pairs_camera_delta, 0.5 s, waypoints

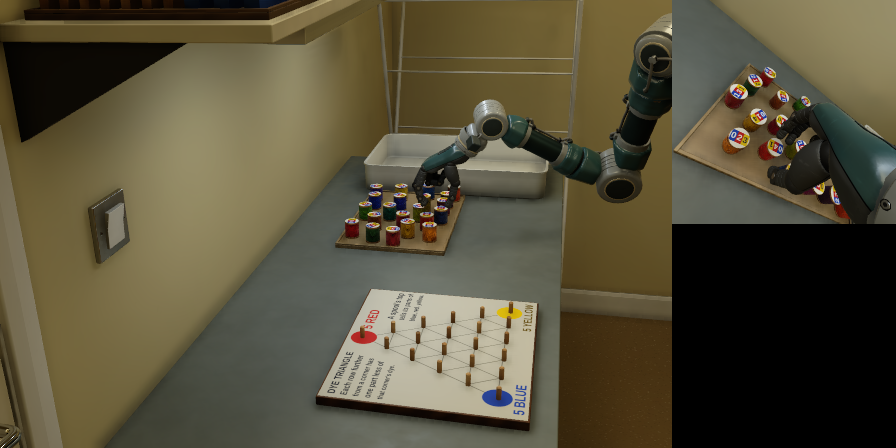R 228 -52 1818, -1 92 38, -95 -13 28, 39, tips 15 20 124, 24 74 125, 6 74 125, -10 40 66, -21 39 60. Base. Camera 708, -4 -93 -37

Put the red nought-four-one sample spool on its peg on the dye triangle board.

position x=-20 y=-3 z=+8 rotation rx=+1.3 ry=+28.3 rz=+10.9 grip=-1 thumb thumb_x=+0 thumb_y=+0 thumb_z=+0 middle middle_x=+0 middle_y=-1 middle_z=+0 ring ring_x=+0 ring_y=+1 ring_z=+0 little little_x=+0 little_y=+0 little_z=+0 | base forward=+0 left=+0 turn_left=+0.0
